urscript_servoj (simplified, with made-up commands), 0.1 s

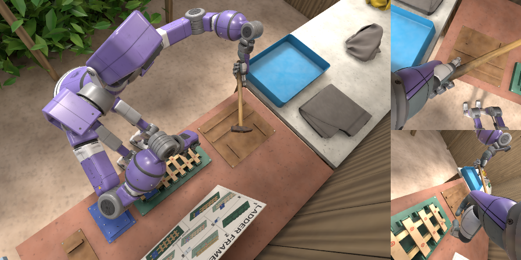R joints 97 33 -37 123 77 -94 -20, 476 -52 931, 32 -5 -95, 7 100 -3, 4, tips 18 33 106, 18 61 108, 6 43 74, -10 40 66. L joints 119 73 -61 89 106 -104 54, 465 338 951, -48 -57 -67, -70 -22 68, 0, tips 64 -97 78, 22 -39 64, 5 -41 52, -12 -40 46. Torso joints 274. Base. Camera 583 -341 1770, -14 41 -90, 88 47 8
right: servoj([1.6916, 0.5741, -0.6426, 2.1383, 1.3453, -1.6424, -0.3482])
right: rq_move(244)
right: set_thumb([0.018, 0.033, 0.106])
right: set_index([0.018, 0.061, 0.108])
right: set_middle([0.006, 0.043, 0.074])
right: set_ring([-0.010, 0.040, 0.066])
left: servoj([2.0691, 1.2677, -1.0615, 1.5584, 1.8439, -1.8153, 0.9424])
left: rq_move(255)
left: set_thumb([0.064, -0.097, 0.078])
left: set_index([0.022, -0.039, 0.064])
left: set_middle([0.005, -0.041, 0.052])
left: set_ring([-0.012, -0.040, 0.046])
set_torso([0.274])
set_base([0.000, 0.000, 0.0000])

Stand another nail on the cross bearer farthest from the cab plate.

right: servoj([1.6901, 0.5751, -0.6421, 2.1382, 1.3445, -1.6410, -0.3499])
right: set_thumb([0.018, 0.032, 0.106])
right: set_index([0.018, 0.061, 0.109])
right: set_middle([0.006, 0.044, 0.075])
left: servoj([2.0636, 1.2741, -1.0577, 1.5575, 1.8549, -1.8005, 0.9340])
left: set_thumb([0.064, -0.096, 0.080])
left: set_index([0.022, -0.039, 0.058])
left: set_middle([0.005, -0.045, 0.052])
left: set_ring([-0.012, -0.042, 0.046])
set_base([-0.001, 0.001, -0.0008])
